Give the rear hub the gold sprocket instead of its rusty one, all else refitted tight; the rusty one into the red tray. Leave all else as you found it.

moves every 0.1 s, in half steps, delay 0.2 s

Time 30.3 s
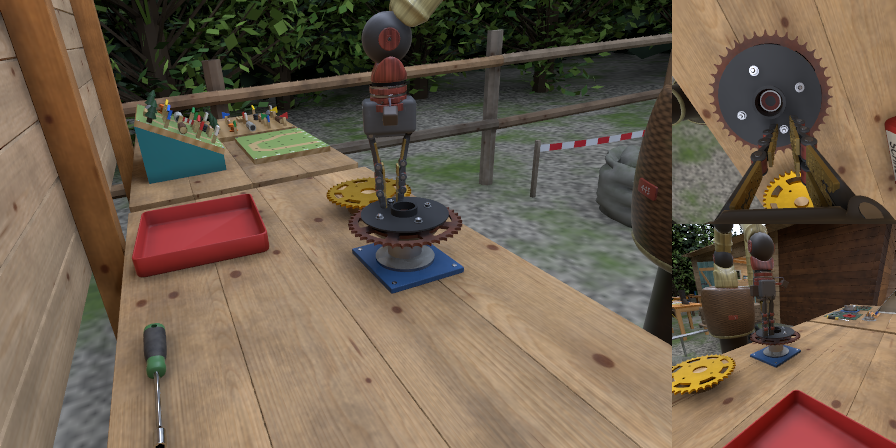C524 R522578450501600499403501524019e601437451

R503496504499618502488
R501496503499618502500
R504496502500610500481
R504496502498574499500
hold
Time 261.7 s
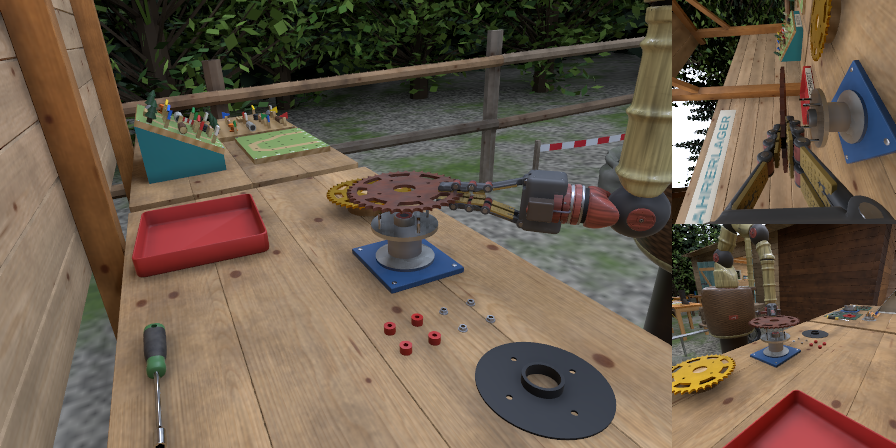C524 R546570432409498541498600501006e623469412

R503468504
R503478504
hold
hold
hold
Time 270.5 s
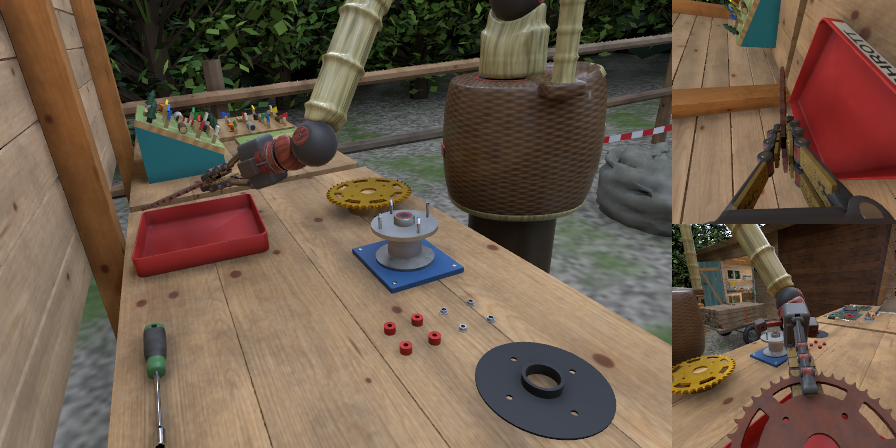C524 R430574476417537543533593483006e539466489

R486526511495502491500e480522506
R489526510495500496500e482526505
R494522508e486532502
R499518506503500504500
R504510502
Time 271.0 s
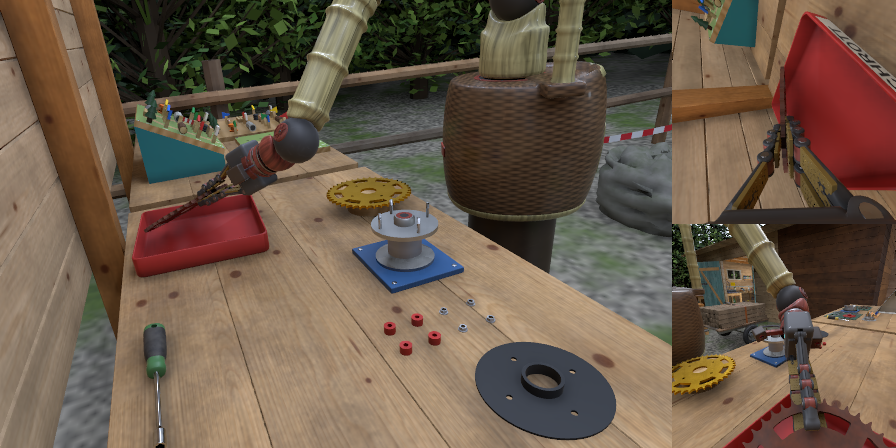C524 R426582478422548540542588478006e535468491

R500508500500500500510
hold
R501496503499500502500
hold
hold
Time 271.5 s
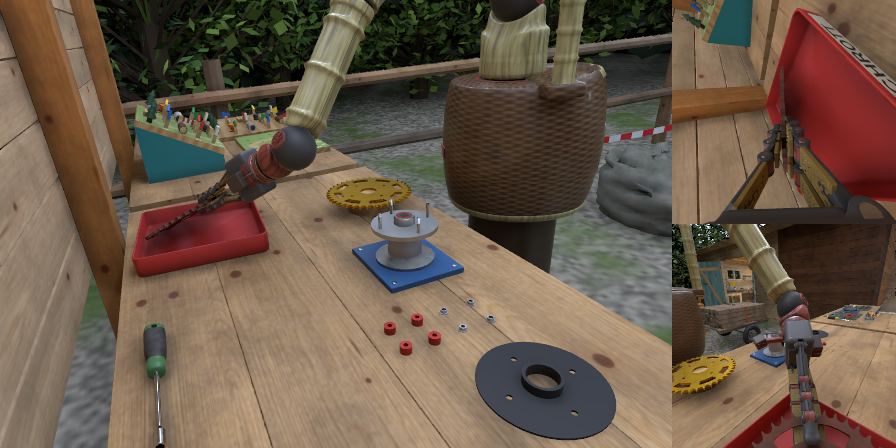C524 R425585478423549541543587478006e534471491

hold
R503494504500500500500
R505488503498500495500
R508482502494500490500
R513476495494500490500
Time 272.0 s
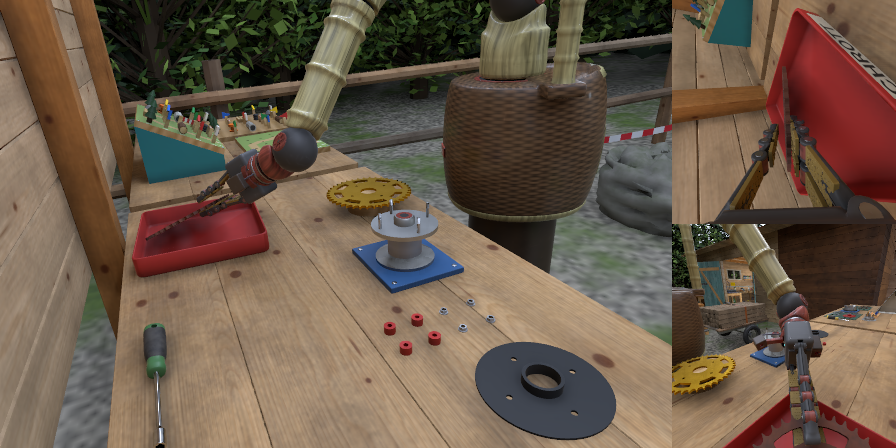C524 R426585478423549541544587477017e534470491

R523478493495500493505
R527482491498500495500
R525488490498500495509
R523506489498500495500
R520522490497500496500
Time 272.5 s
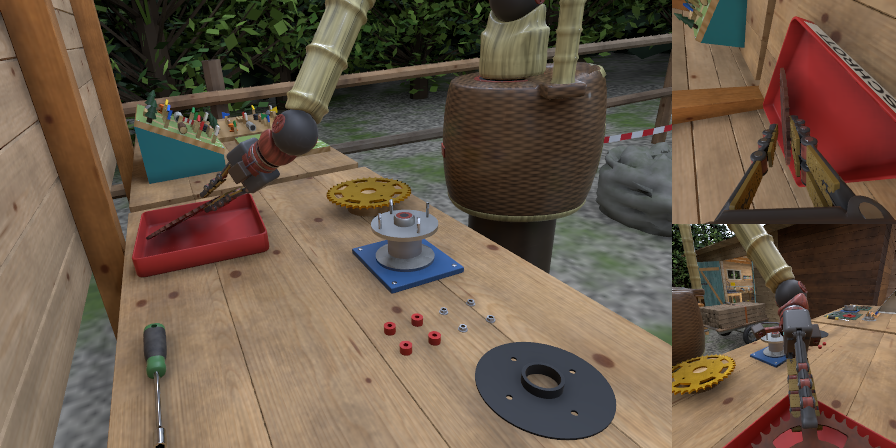C524 R430582476426555539549583475026e536463491

R520540494496500494500
R518546495495500491500
R514548498493500488500
R509544500490500484500
R506534501488500479500
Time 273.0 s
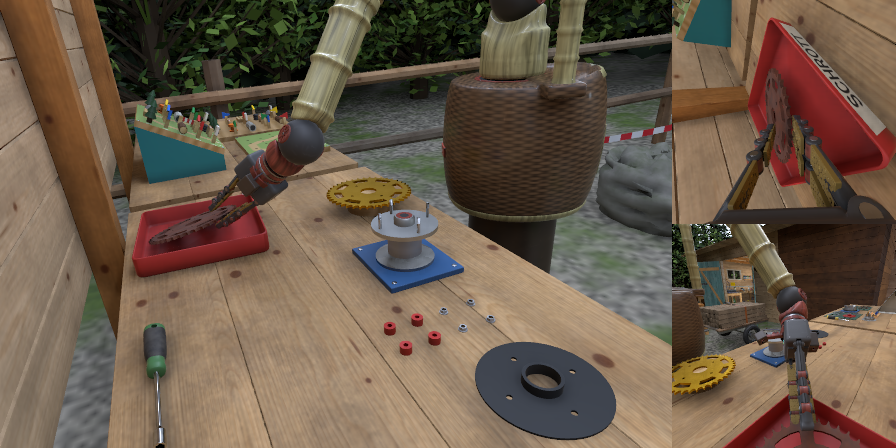C524 R434592473431562537555579472027e535468489

R505524503486500473500
R504512500483500470500
R506504501483500470500
R505496498486500478500
R511494496491500487500
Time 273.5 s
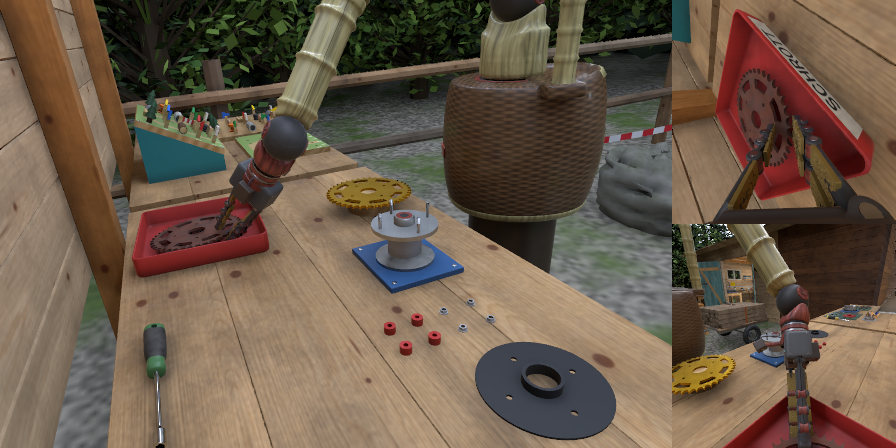C524 R435600473447579529570561463027e530465493

R520498494
R524498492499498497500
R518496495
hold
hold
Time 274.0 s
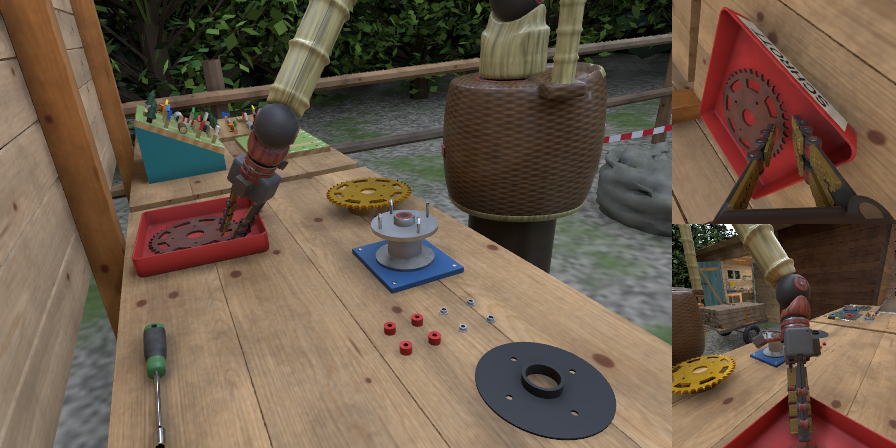C524 R438600471452584525574555461026e530462493

hold
hold
R504496502
hold
R506496501
hold
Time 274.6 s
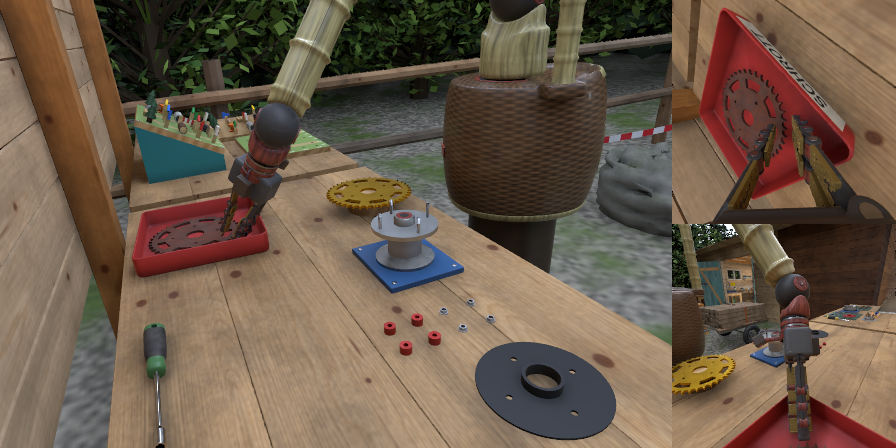C524 R438600471452584525574555461026e530462493

hold
hold
R504476502501500503500
R504456502505500509500
R504430500509500518500
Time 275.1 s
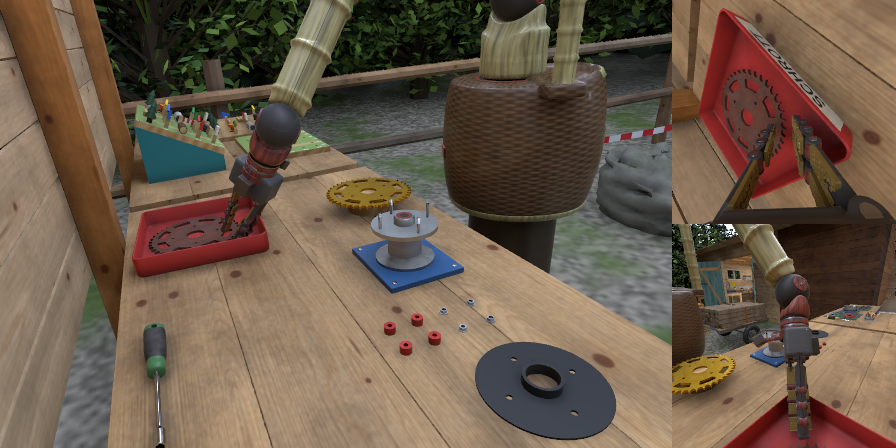C524 R439599471451584526574555461026e530461493

R509422500514502527497
R508414497516502532500
R509418500517502533500
R505424498515500529500
R504432500514500527500
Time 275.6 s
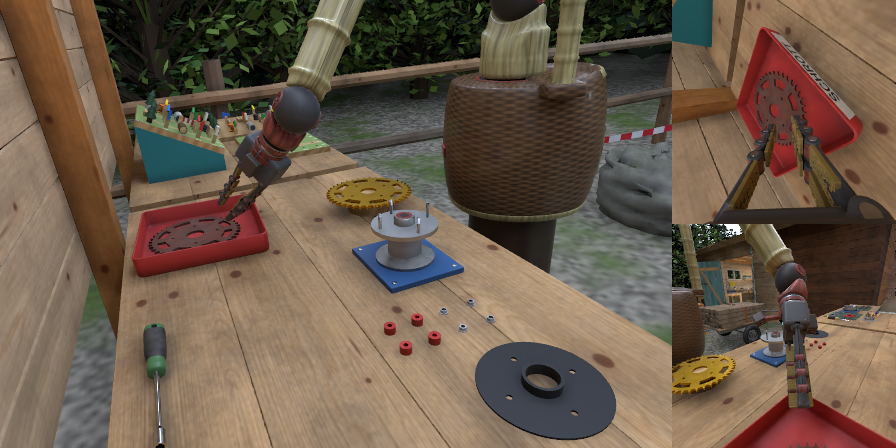C524 R440581471435568534560573468023e539453490

R504444500512500521500
R505460503510502516500
R504474502
hold
hold
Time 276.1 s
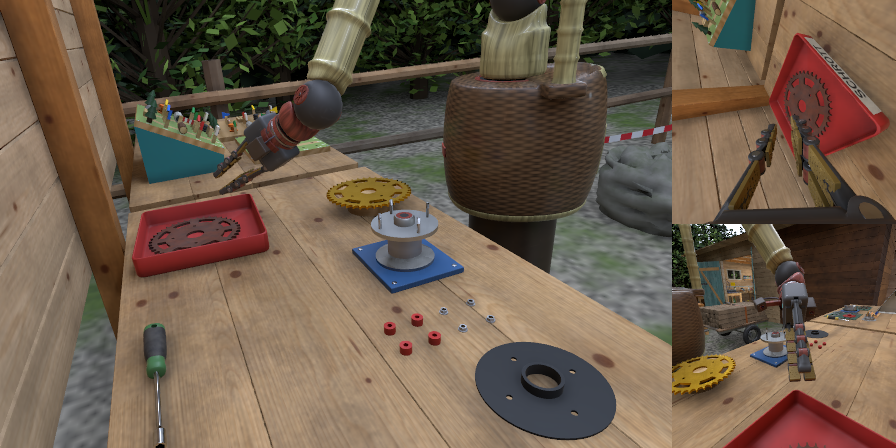C524 R440569470426554540548584475023e543451488

hold
R504496502499500502500
hold
hold
hold
hold
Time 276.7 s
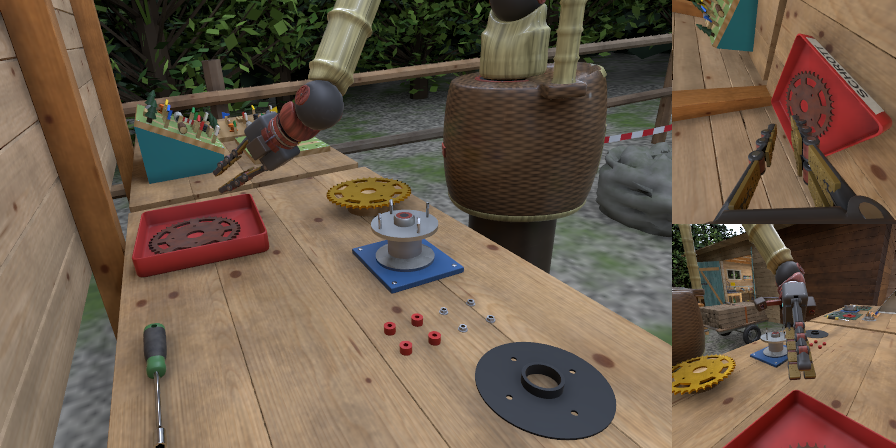C524 R440569470425553540547585475023e543451488

R501496503
R500496504
hold
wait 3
B499501500
B496504500
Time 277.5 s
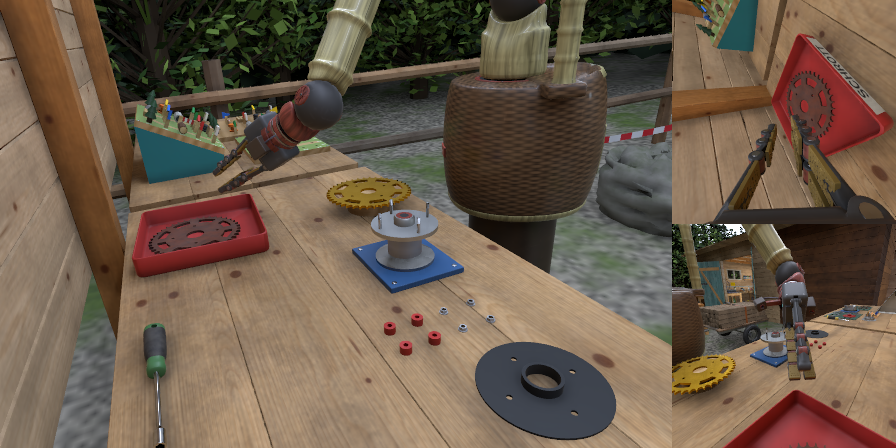C524 R440569470425553540547585475023e543451488

B492508500
B489511500
B486514500
B483517500
B480520500
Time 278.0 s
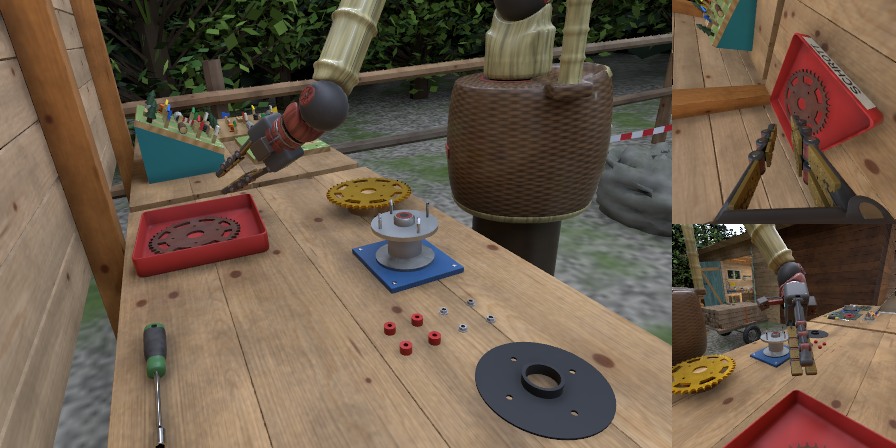C524 R443569467425553540547585475023e546451485

B477522500
B475525500
B473528500
B470530501
B468532501
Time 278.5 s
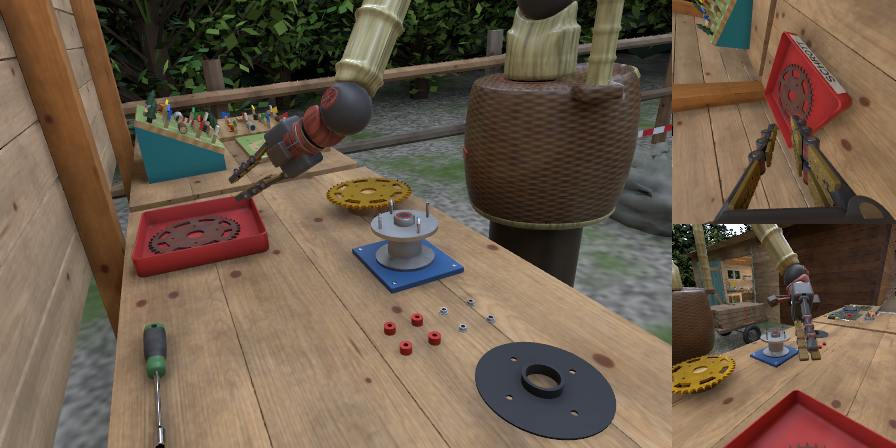C524 R454569454425553540547585475023e557451471

B466533500
B465535500
B464536500
B463537501
B462538500
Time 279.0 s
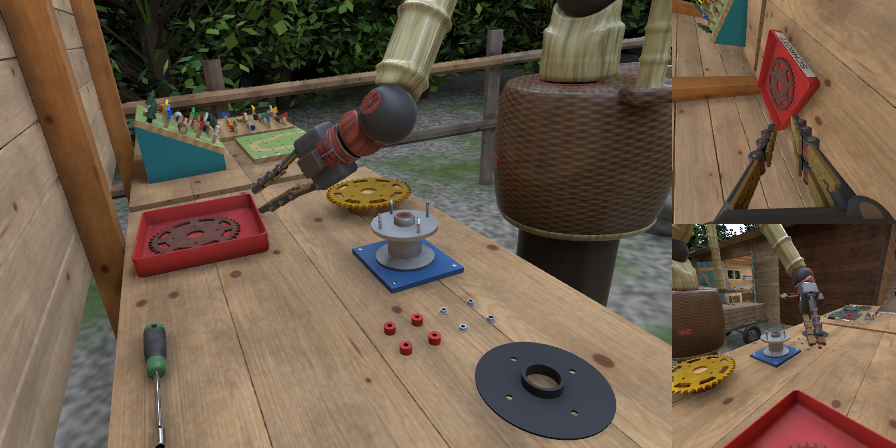C524 R467569437425553540547585475023e569451457

B461538500
B461539500
B462538501
B462538501
B463537500
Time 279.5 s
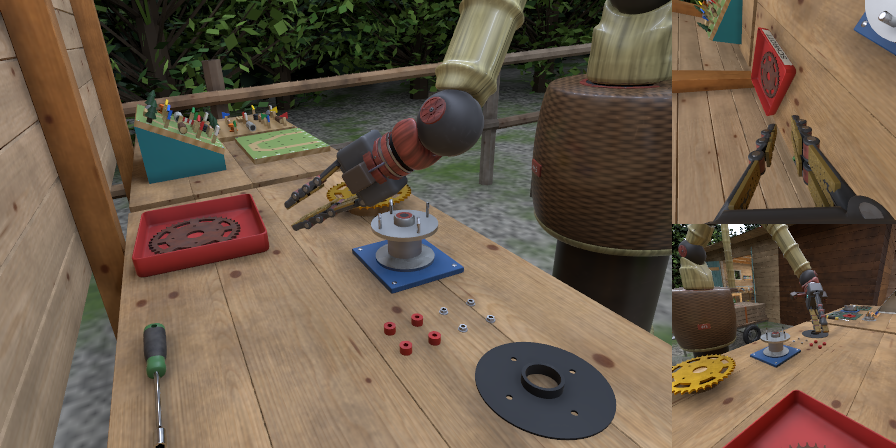C524 R485569416425553540547585475023e586451436

B464536500
B466535500
B467533501
B468531500
B470529500
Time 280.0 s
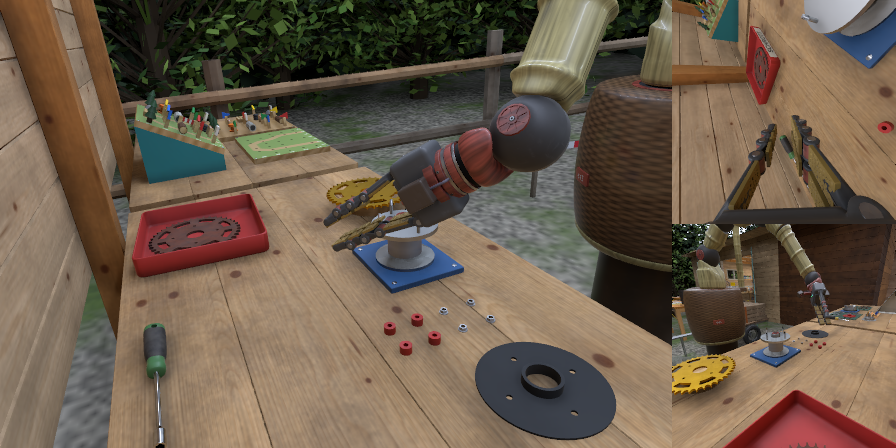C524 R502569394425553540547585475023e605451412

B473527500
B476525500
B478522500
B481520500
B483516500
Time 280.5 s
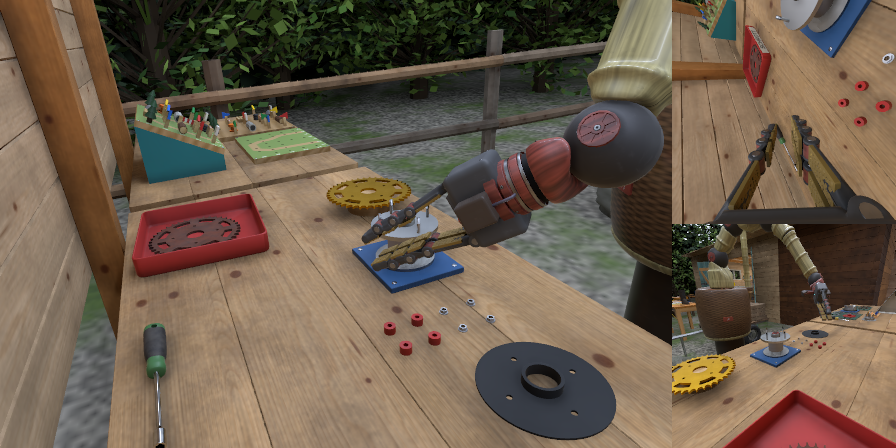C524 R514569379425553540547585475023e617451398

B487513500
B490510500
B493507500
B496504500
hold
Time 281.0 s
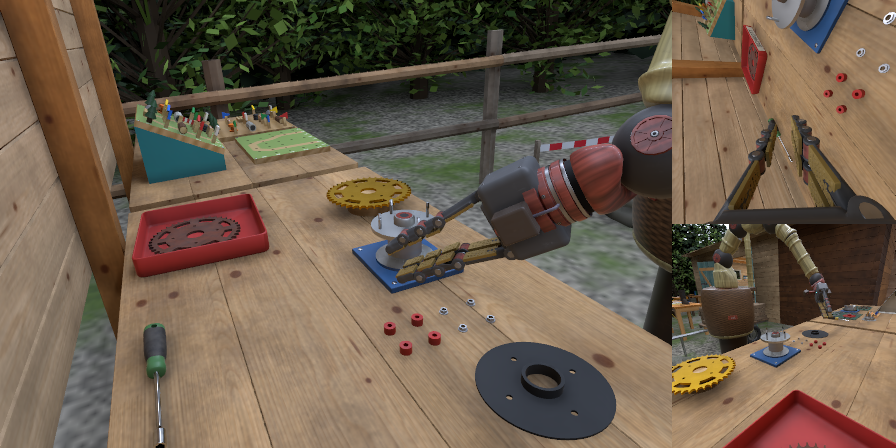C524 R520569373425553540547585475023e623451391

hold
hold
hold
hold
R509496522500498500500
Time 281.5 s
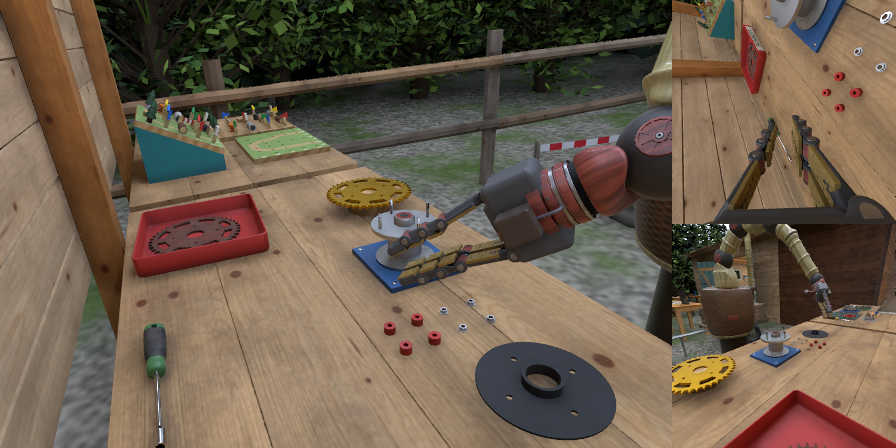C524 R520569372425553540547585475023e623451390

R513496546
R518496573500496500500
R520496587500494500500
R525498601500494500500
R527498609500494500500
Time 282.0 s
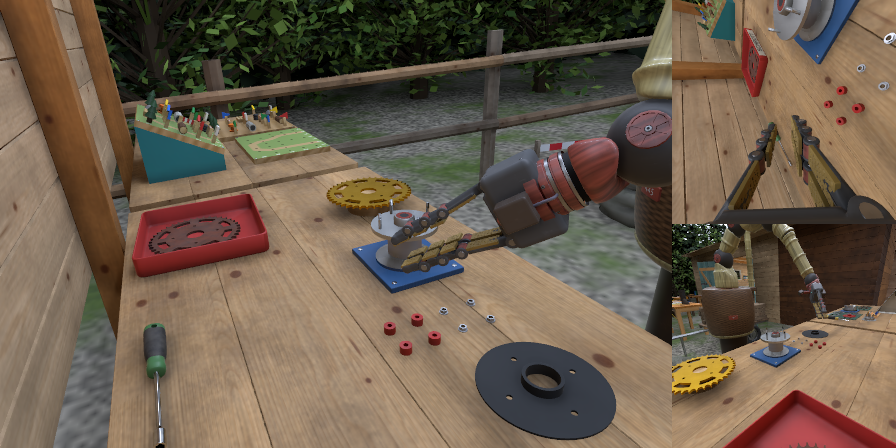C524 R523569384424553537548585476023e624446397

R528496611500494500500
R528496613500494500500
R527496615502494501500
R528498616502494501500
R529498614500494500500
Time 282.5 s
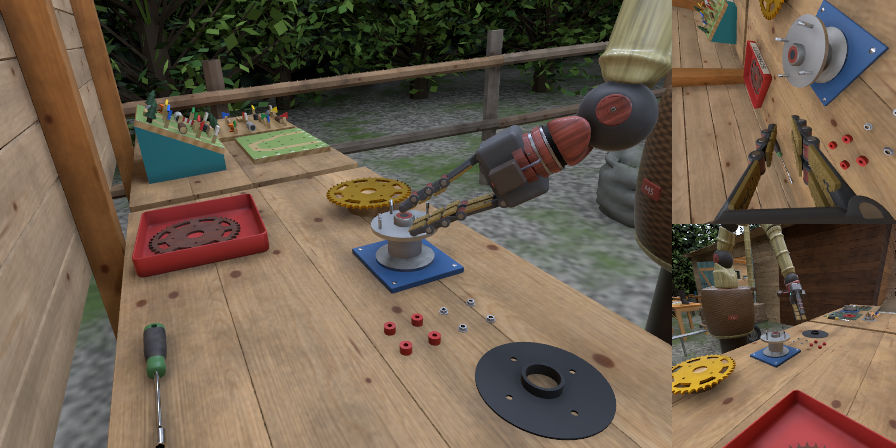C524 R529569411422553532549585479023e625438413

R529498614500494500500
R528496616500494500500
R528498616502494501500
R528496613502494501500
R529498614502494501500
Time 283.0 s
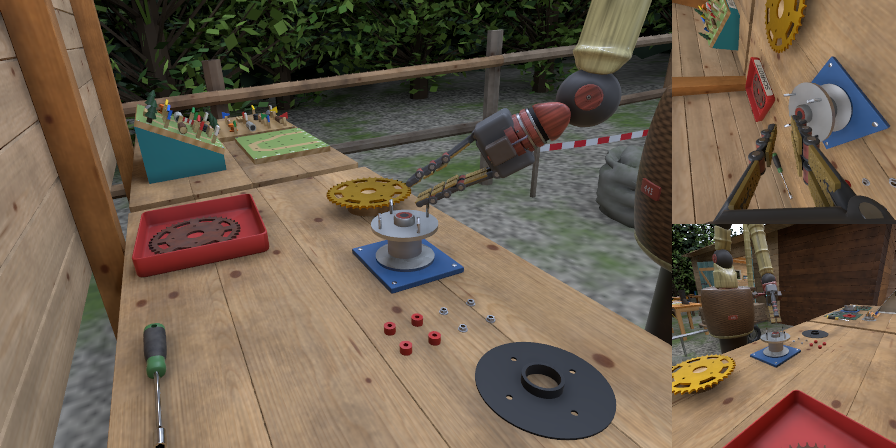C524 R536569440420553527550585482023e626433432

R527496615500494500500
R528498616500494500500
R528496616502494501500
R528496616502494501500
R529498614500494500500
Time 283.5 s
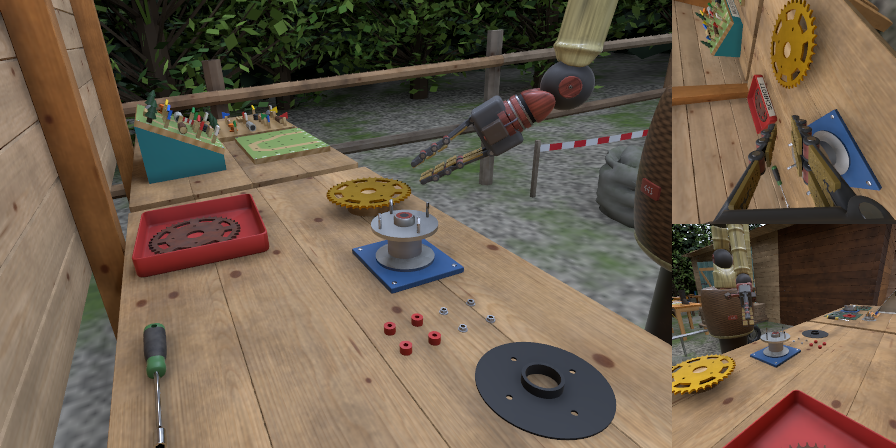C524 R543569468418553522551585485023e629432452

R528498613500494500500
R527500609500494500500
R526502603503494499500
R522512588501494498500
R517522570500496496500
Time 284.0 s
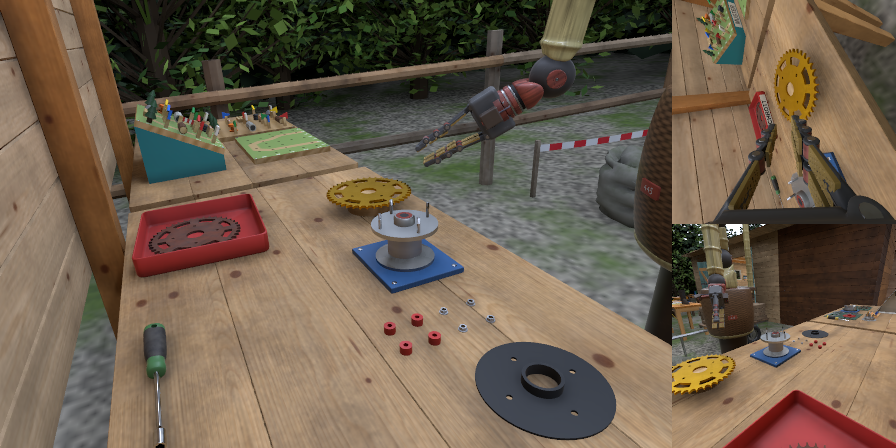C524 R549570495417553517552585488023e633432474

R513536542500498496500
R507540519501500494500
R504536502
R501522498500502496500
R504510495
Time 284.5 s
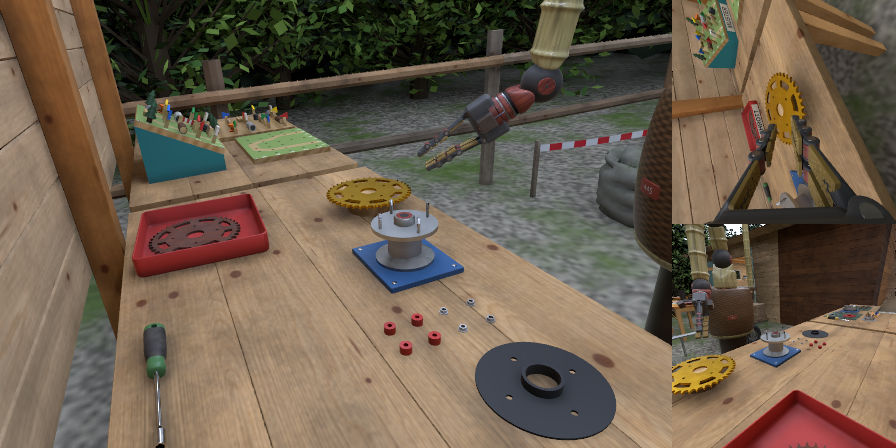C524 R551578505419556515555583489023e631438483

R504500497500500500500
hold
hold
hold
hold
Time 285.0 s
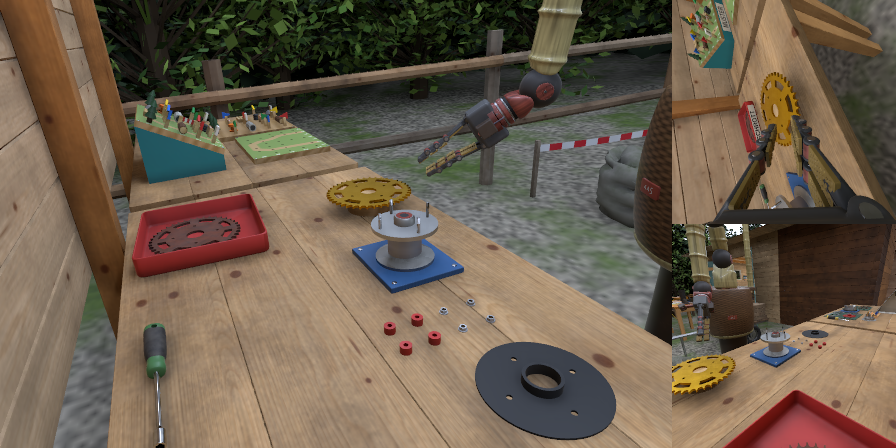C524 R552580505419557515556582489023e630439483

hold
R502496496
hold
R502496496
hold
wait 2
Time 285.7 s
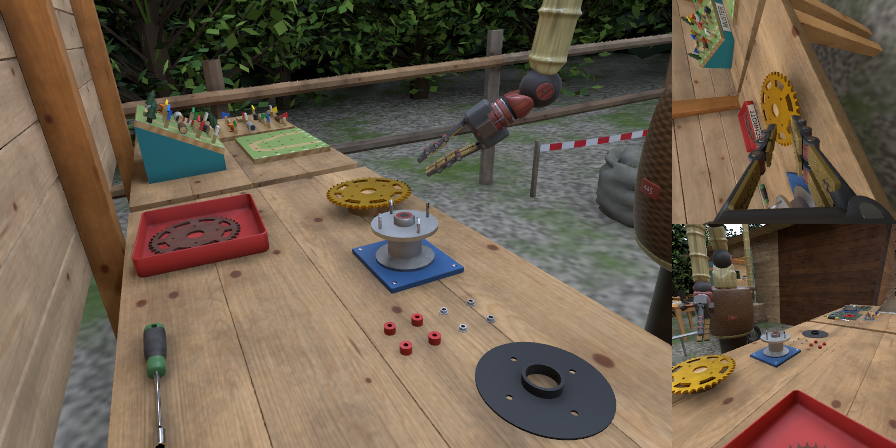C524 R552580504419557515556582489023e630439483

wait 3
R498514499502500514500
R496532498505500527500
R499550497506500534500
R495544497508502539500
R496544498507502541500
R495544497508500539500
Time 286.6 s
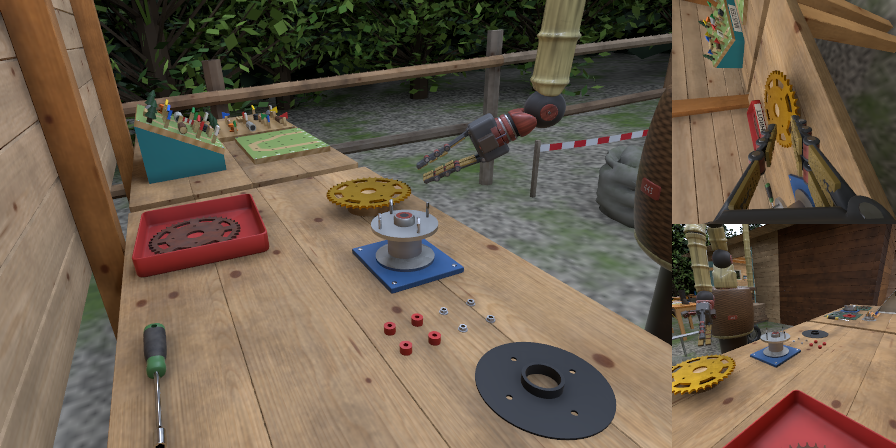C524 R550587504411542517541591492023e625457486

R486540502507500537500
R476536504507500532500
R468522507503502521500
R466510506502500510497
R467498504501500503500
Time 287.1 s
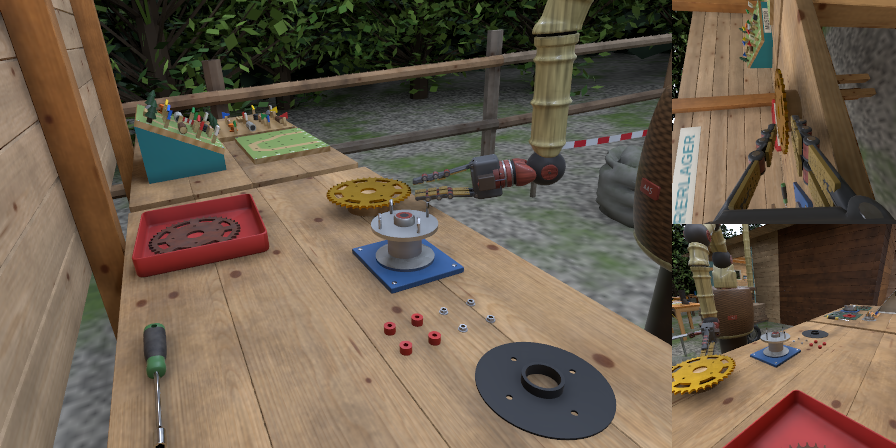C524 R546597505403512519512599497023e620486488

R471496504
R477498502
R478496505
R480496504
R486496502
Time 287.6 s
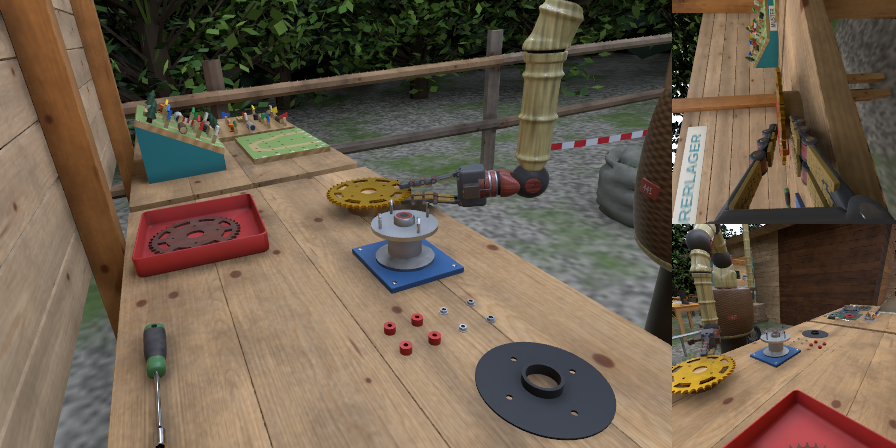C524 R539598506402510519510600498020e618487488

R496498500
Re514504489
Re512506493
hold
hold
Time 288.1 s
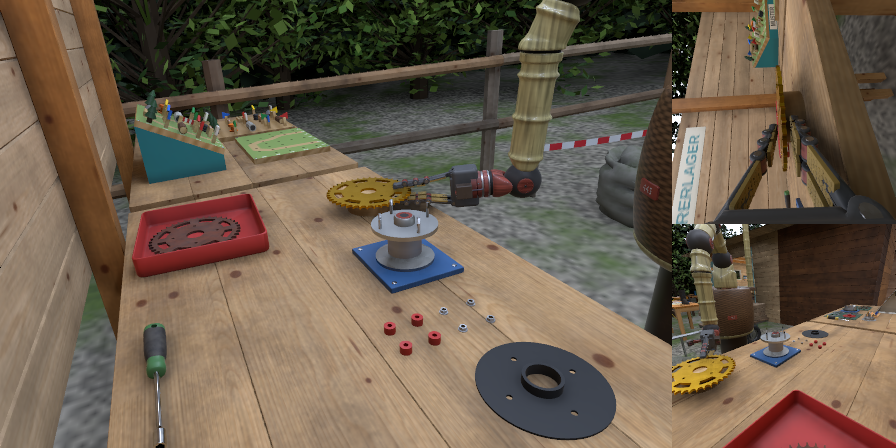C524 R535598507402510519510599498020e619488487

hold
R500496500500500500480
hold
hold
hold
hold
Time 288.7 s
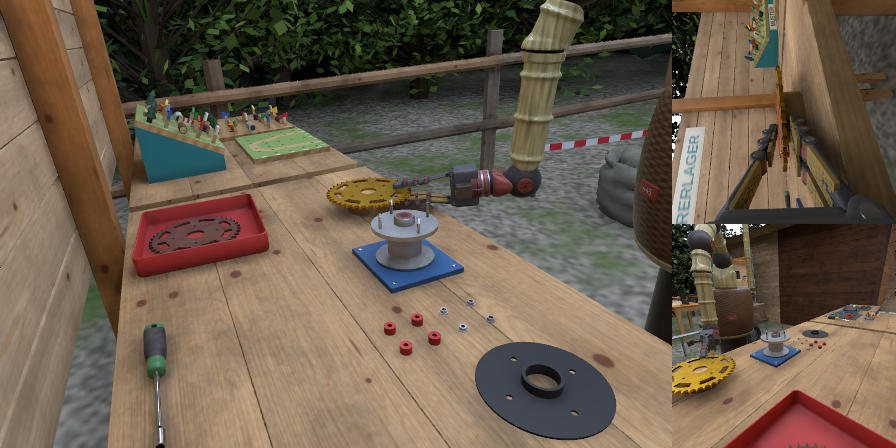C524 R535598507402510519510599498020e619488486

hold
hold
hold
hold
hold
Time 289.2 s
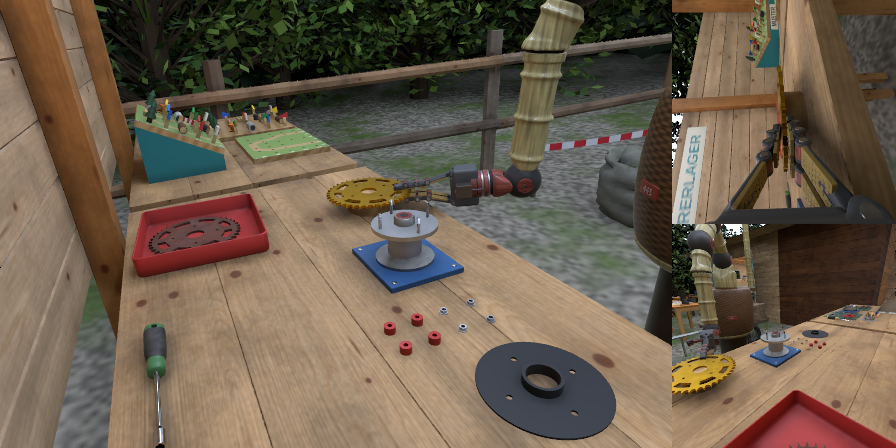C524 R535598507402509519509600498007e619488486

hold
hold
R503498499500500500500
R503494499501500507500
R503490499501500512500
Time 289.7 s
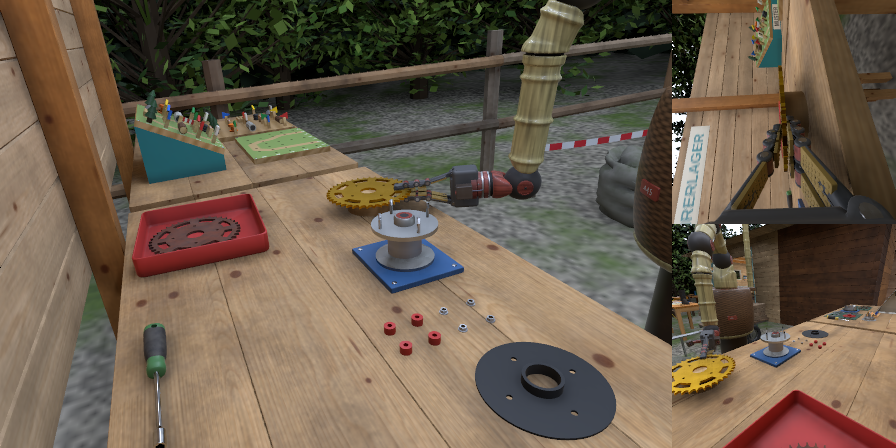C524 R535598507402507519507600498007e619489486

R503482499502500514500
R503468499
R503460499
R501446498
R504440497
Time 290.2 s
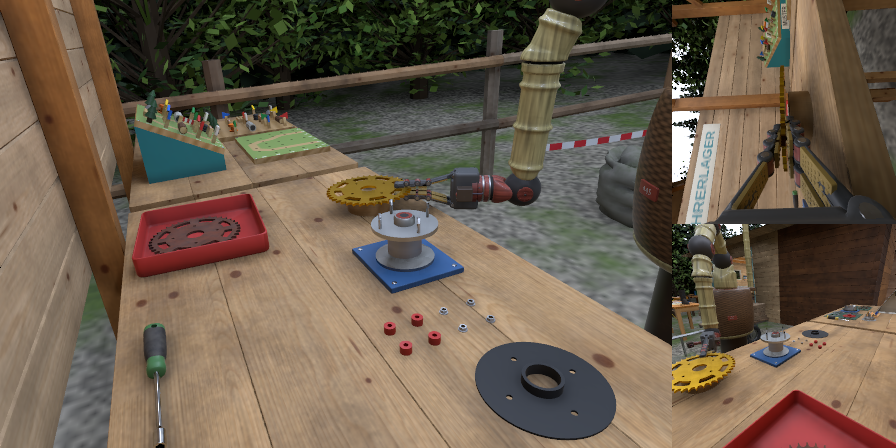C524 R535595507402500519499600499006e619490486

R500428496502500505500
R501422489
R505424467502502505500
R510434443501504503500
R512458419501506503500
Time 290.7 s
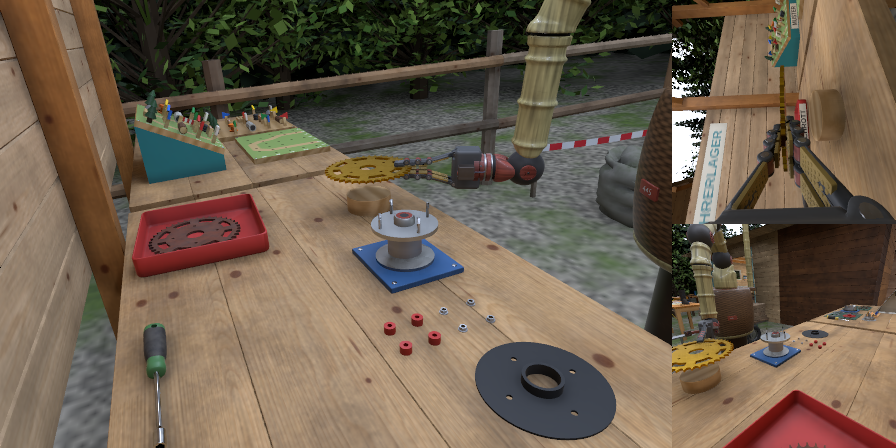C524 R535579506402499520499600500006e622475483

R511476408500508504500
R512492401500508504500
R512496401501506503500
R513494404501506503500
R515494405501506503500
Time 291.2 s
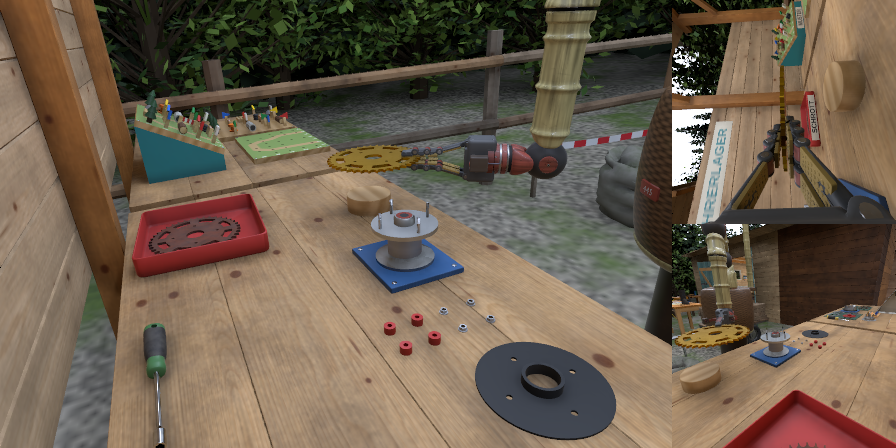C524 R538572485404499527499600500006e620469462

R517496406499506502500
R517496406499504502500
R514496407501506503500
R513496409501506503500
R513496413501506503500
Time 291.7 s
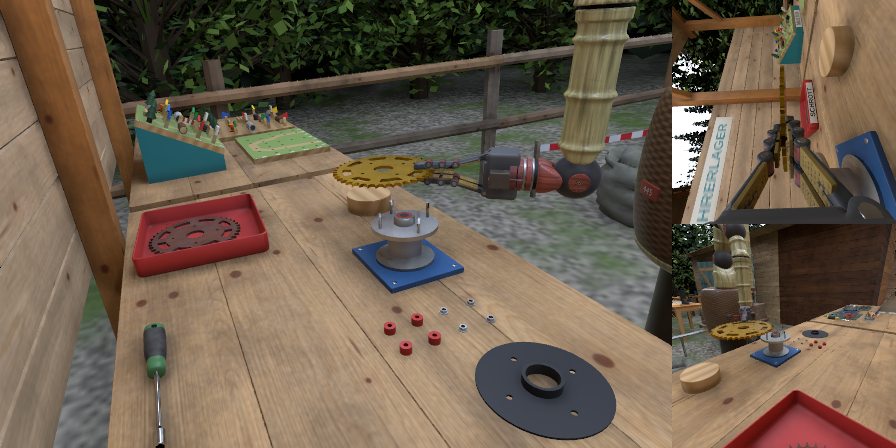C524 R542572462406499533499600500006e621469438

R514494420499504502500
R512494428498504504500
R511496436501504503500
R510502443501504503500
R508504451
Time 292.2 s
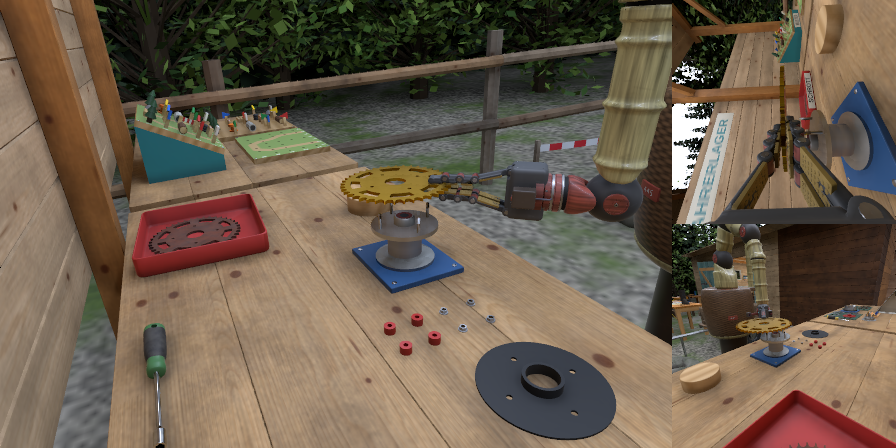C524 R545572441408499539499600500006e625470420

R506510465
R505516480501500503500
R503518493
R503514499
hold
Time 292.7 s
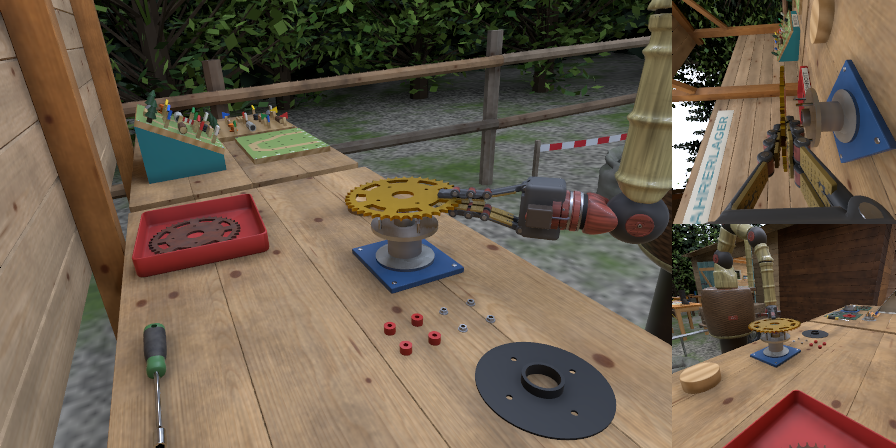C524 R546576431409498541498600500006e626474413

hold
R502494501
hold
hold
hold
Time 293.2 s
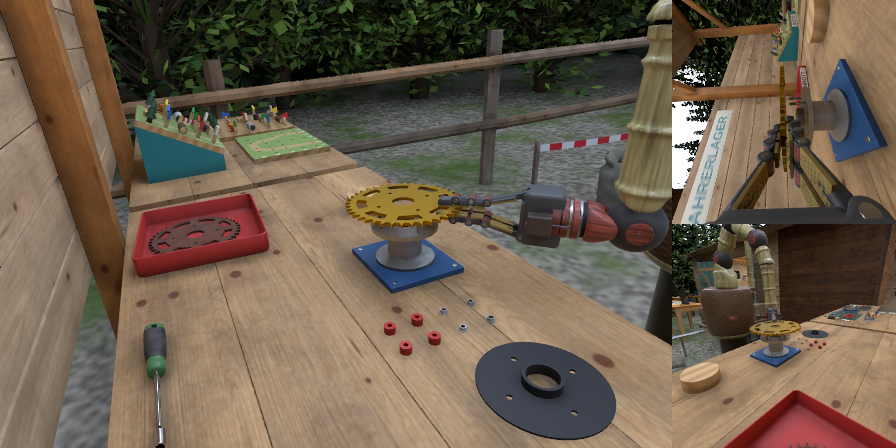C524 R546577431409498541498600500006e626475413

Re504506502
R502494505
hold
hold
hold
hold
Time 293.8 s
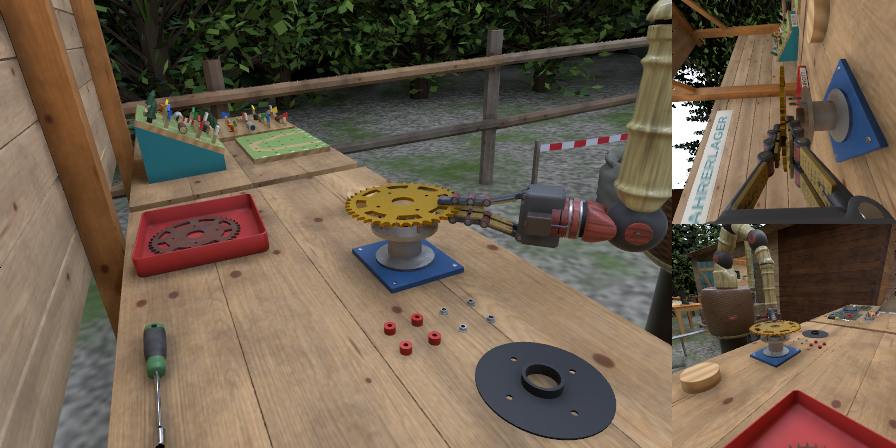C524 R546577432409498541498600500006e626475413

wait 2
R504496502503502504500
R504500502
R504502500
R503500499502500501500
hold
